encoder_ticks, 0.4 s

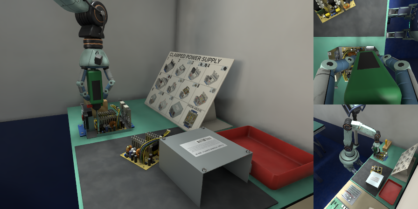R joints -31 -1 113 -12 63 -114, 330 161 144, -4 -11 -99, -87 49 -2, 34, tips 0 -27 146, 25 18 147, -14 11 143. Torso joints 93. Base. Camera 247 -522 330, 39 87 -31, 91 -41 1
1697,2042,3332,1909,2760,752,34,0,-27,146,25,18,147,-14,11,143,93,0,0,2048

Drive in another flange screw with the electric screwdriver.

1698,2048,3342,1906,2746,755,19,0,3,129,-6,-10,124,12,-2,125,92,0,0,2048
